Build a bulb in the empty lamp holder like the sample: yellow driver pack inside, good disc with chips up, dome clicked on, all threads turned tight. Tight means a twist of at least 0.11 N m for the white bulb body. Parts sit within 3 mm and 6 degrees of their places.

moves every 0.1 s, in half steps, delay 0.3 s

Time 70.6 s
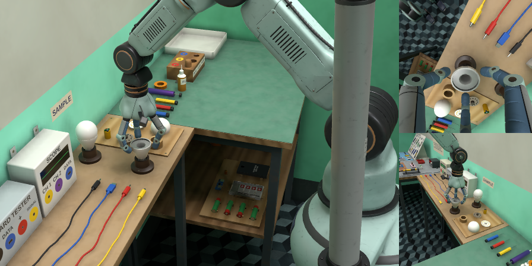C533 R456684527500600500401500515065t500459646i535520647m465520647e514566494

R500500500500394500500
R500500500500392500500
R500500500500392500500
R500500500500394500500
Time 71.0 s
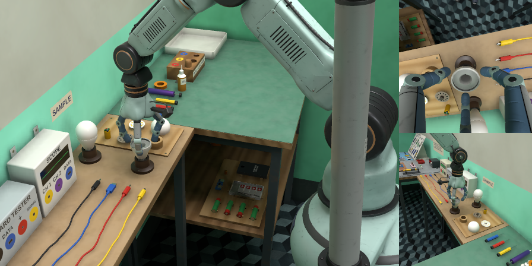C533 R456684527500600500421500439065t500459646i535520647m465520647e514566494

R500500500500392500500
R500500500500392500500
R500500500500392500500
R500500500500400500500
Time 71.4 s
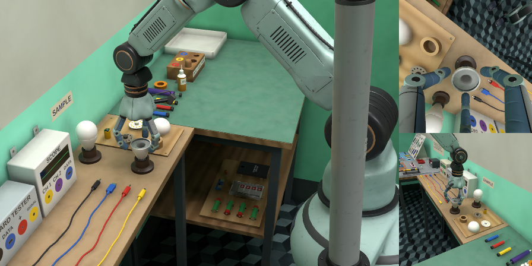C533 R456684527500600500489500401065t500459646i535520647m465520647e514566494

R500500500500436500500
hold
hold
hold
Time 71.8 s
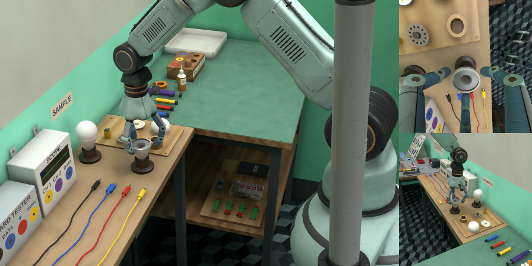C533 R456684527500600500559500420065t500459646i535520647m465520647e514566494

Rt500511500i489494500m510494500
R500500500500502500500
R500500500500504500500t500512500i489494500m510494500
R500500500500508500500t500501500i496498499m503498499
R500502500500520500500t500506498i490495496m510494496
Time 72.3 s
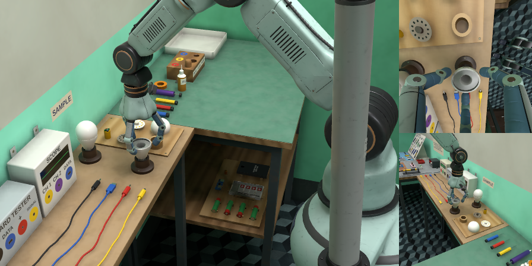C533 R456684527500600500563500422056t500464647i531518647m469518647e514566494

R500502500500536500500t500511495i483491493m516491493
R500500500500564500500t500514495i481490492m518490493
R500500500500590500500
R500500500500600500500
